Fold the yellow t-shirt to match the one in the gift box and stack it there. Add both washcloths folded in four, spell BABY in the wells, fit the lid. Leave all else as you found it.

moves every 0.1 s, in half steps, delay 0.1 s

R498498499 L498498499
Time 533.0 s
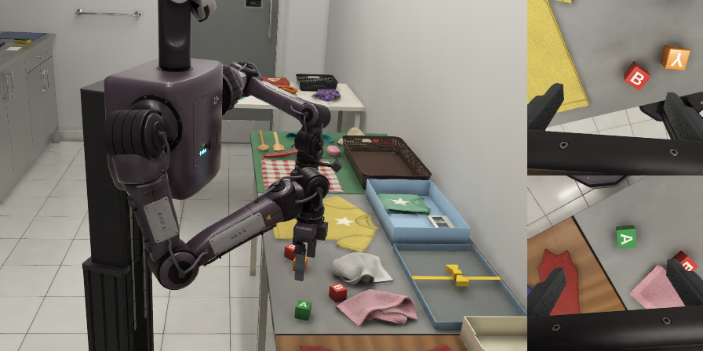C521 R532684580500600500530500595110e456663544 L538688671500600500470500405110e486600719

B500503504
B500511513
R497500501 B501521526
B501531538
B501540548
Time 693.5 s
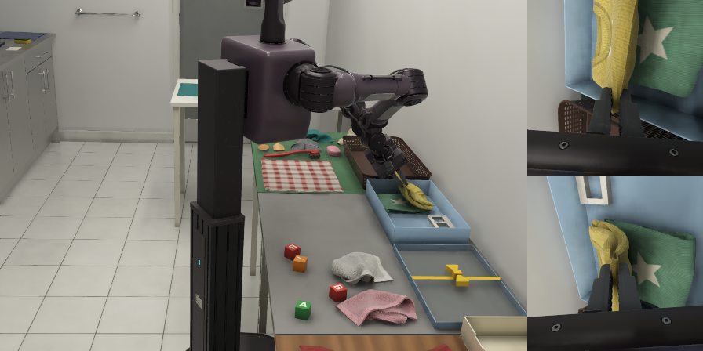C521 R631696749561578514421562496007e606594684 L629696777562578493422562496007e531596809

R481520499 L481520499
R480520496499502497500 L479522498499500497500
R484520496 L486518497
R486520497502500496500 L486520497501500498500
R489520495 L488520497
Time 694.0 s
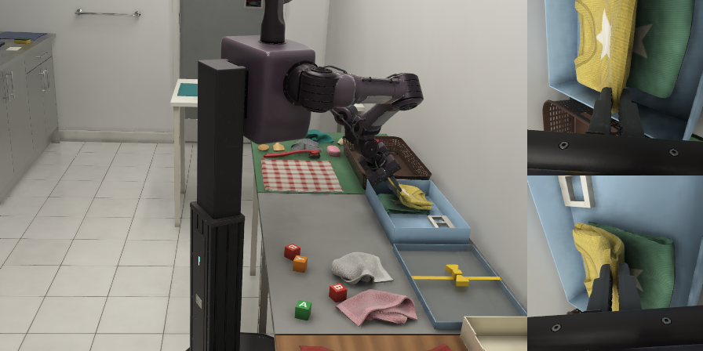C521 R627702749562577513422563496007e604598687 L625702777563577493423563495007e528601811

R489520495e495524502 L488520497501500498500
R488520497501500498500e496528498 L490518498
R488520497e497528497 L488520497501500498500
R491516496 L490516498
R493512497 L492514499
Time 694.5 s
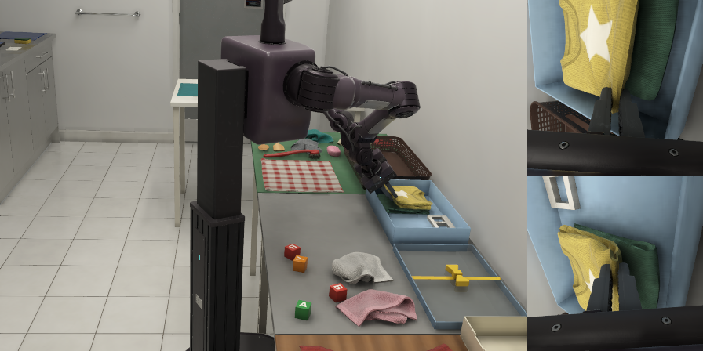C521 R624708749563576514423564496007e603604687 L622708777564576493423564496007e527605811

R494512498 L494512498
R494512498 L494512498
R494512498 L494510498e494520498
R494512498 L494510498e492522499
R495506496
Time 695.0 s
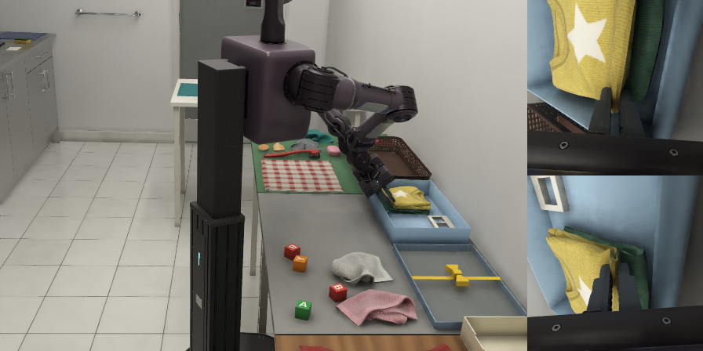C521 R623712749563576514423564496007e602607688 L621712777564576493424564496007e526608811

hold
L499500497
hold
hold
hold
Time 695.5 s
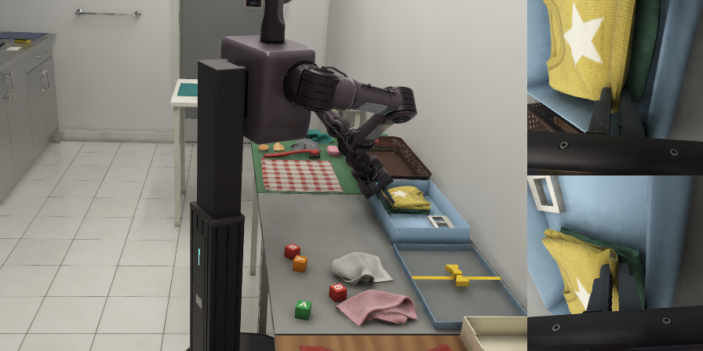C521 R622713749563576514423564496007e602608688 L621713777564576493424564496007e526609811

hold
L501498498
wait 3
R501500498500500500513 L499500497500500500512
R499498497 L499498497
R495492496 L494492498
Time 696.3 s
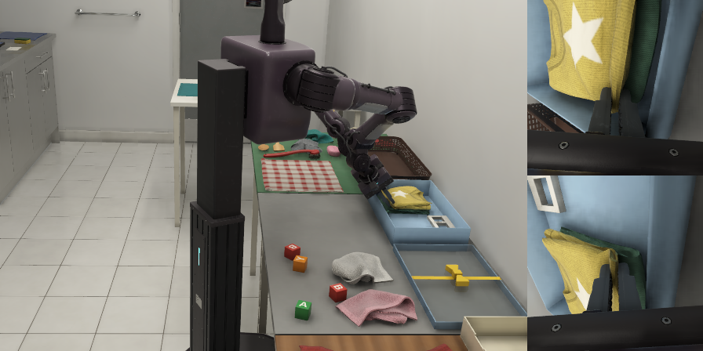C521 R622713749563576514423564496007e602607688 L621713777564576493423564496007e526609811

R491486496501500498514 L490486498500500500513
R487482495 L486482498
R484482496 L486482498
R486482497500500500500 L487482499
R489482495 L489482500
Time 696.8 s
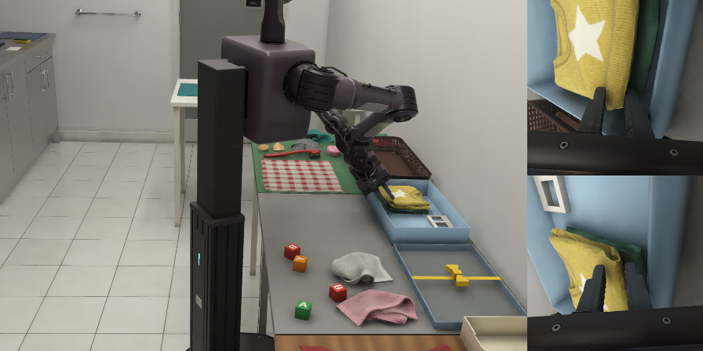C521 R619709748564576514424565496021e603606687 L618709777564576493423564496020e523607813

R492474494 L492472499
R493464497 L493464497
R494458498 L494458498
R495462496e505480498 L494462498
R497476497e501484503 L499476497
